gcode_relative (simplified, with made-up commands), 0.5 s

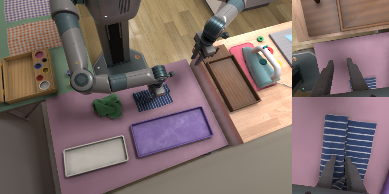R 555 72 28, -1 0 -100, 100 -2 -1, 24. L 489 335 173, 0 0 -100, 100 -2 0, 34. Base. Camera 896 -167 1019, -32 18 -93, 35 94 6

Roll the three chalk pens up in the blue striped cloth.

T1 G91 G1 X-7.2 Y0.9 Z23.1 A0.0 B0.0 C0.0 S23.8
T2 G91 G1 X0.3 Y0.0 Z-0.2
